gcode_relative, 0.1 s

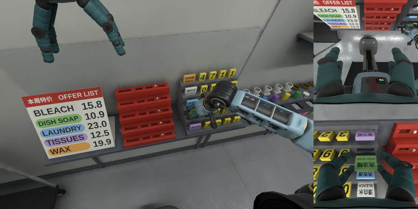R 476 -280 944, 39 0 -92, 1 100 0, 62, tips 19 -39 131, 19 39 131, -19 35 131, -19 -34 131. L 418 67 1319, 0 0 -100, 0 -100 0, 112, tips 19 66 131, 19 -66 131, -19 -66 131, -19 66 131. Base. Head -11 49. Camera 130 -17 1451, 65 -13 -75, -20 -98 0

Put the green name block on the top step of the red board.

T1 G91 G1 X4.2 Y16.7 Z9.3 A0.0 B0.0 C0.0 S63.0
